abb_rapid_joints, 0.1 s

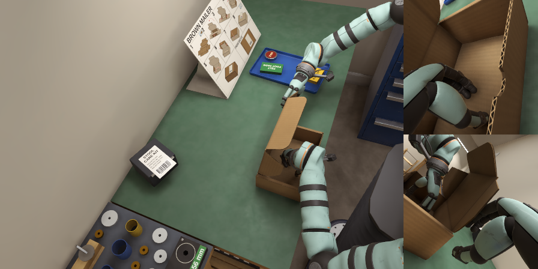R joints 69 57 -100 74 0 59 37, 493 -154 108, 8 59 -80, 10 80 60, 35, tips 12 15 104, 17 62 105, 3 63 105. L joints 29 20 -48 104 48 -92 56, 396 18 17, -11 6 -99, -84 53 12, 33, tips 12 -15 105, 18 -60 104, 3 -61 104. Torso joints 338. Base. Camera 247 565 996, 41 -43 -81, -83 -54 -13
T_ROB_R: MoveAbsJ [69.0,56.8,-100.0,74.3,0.2,58.6,36.9], vmax, fine, tool0;
T_ROB_R: g_MoveTo 34.9;
T_ROB_R: Set_thumb [12.4,15.2,104.3];
T_ROB_R: Set_index [17.2,62.0,105.1];
T_ROB_R: Set_middle [3.3,63.4,105.1];
T_ROB_L: MoveAbsJ [29.4,20.4,-48.2,104.4,48.1,-92.3,56.1], vmax, fine, tool0;
T_ROB_L: g_MoveTo 33.2;
T_ROB_L: Set_thumb [12.3,-15.0,104.9];
T_ROB_L: Set_index [17.6,-60.4,104.4];
T_ROB_L: Set_middle [3.1,-61.4,104.5];
Set_torso [337.6];
Set_base [0.0,0.0,0.0];

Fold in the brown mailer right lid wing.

T_ROB_R: MoveAbsJ [64.6,63.3,-94.6,90.7,10.5,40.8,35.9], vmax, fine, tool0;
T_ROB_R: g_MoveTo 35.9;
T_ROB_R: Set_thumb [12.6,14.6,104.3];
T_ROB_R: Set_index [17.7,63.6,105.2];
T_ROB_L: MoveAbsJ [29.3,20.4,-48.5,103.5,48.1,-92.0,55.7], vmax, fine, tool0;
T_ROB_L: g_MoveTo 36.4;
T_ROB_L: Set_thumb [12.4,-15.1,104.9];
T_ROB_L: Set_index [17.8,-64.0,105.8];
T_ROB_L: Set_middle [3.5,-63.3,105.6];
Set_base [0.0,0.1,0.0];
